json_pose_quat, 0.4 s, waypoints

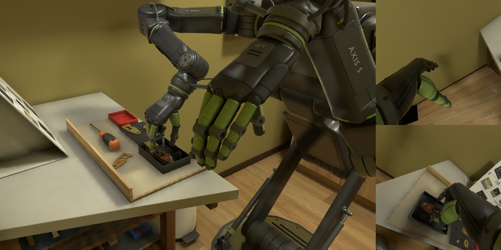R 452 -114 60, 0 0 -100, 100 0 0, 21, tips 15 21 124, 15 72 125, 6 43 74, -10 40 66, -21 39 59. L 558 225 265, 0 0 -100, -100 0 0, 96, tips 15 12 123, 21 -106 124, 4 -106 125, -13 -107 122, -28 -104 102. Base. Camera 833 482 470, -55 -71 -44, -80 60 2
{"right": {"position": [0.452, -0.114, 0.060], "rotation": [0.001, -0.707, -0.707, 0.002], "gripper": 0.021, "thumb": [0.015, 0.021, 0.124], "index": [0.015, 0.072, 0.125], "middle": [0.006, 0.043, 0.074], "ring": [-0.010, 0.040, 0.066], "little": [-0.021, 0.039, 0.059]}, "left": {"position": [0.558, 0.225, 0.265], "rotation": [0.001, 0.707, -0.707, -0.001], "gripper": 0.096, "thumb": [0.015, 0.012, 0.123], "index": [0.021, -0.106, 0.124], "middle": [0.004, -0.106, 0.125], "ring": [-0.013, -0.107, 0.122], "little": [-0.028, -0.104, 0.102]}, "base": [0.000, 0.000, 0.000]}

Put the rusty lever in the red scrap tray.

{"right": {"position": [0.449, -0.115, 0.029], "thumb": [0.015, 0.023, 0.124], "index": [0.015, 0.071, 0.125], "middle": [0.006, 0.043, 0.073], "little": [-0.022, 0.039, 0.059]}}
